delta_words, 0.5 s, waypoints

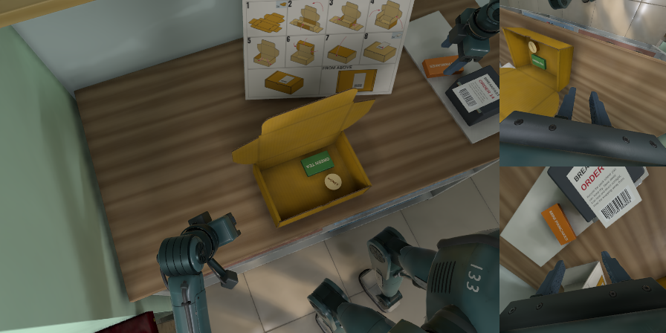R 511 827 589, -7 99 8, -6 7 -100, 68. L -52 809 153, 26 88 40, -86 40 -32, 26. Base. Camera 1793, 0 94 33, 100 0 0

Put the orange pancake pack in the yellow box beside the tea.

R right 60 down 13 away 59 tipnear 4 ccw 11 tipright 4 L right 0 B500500500
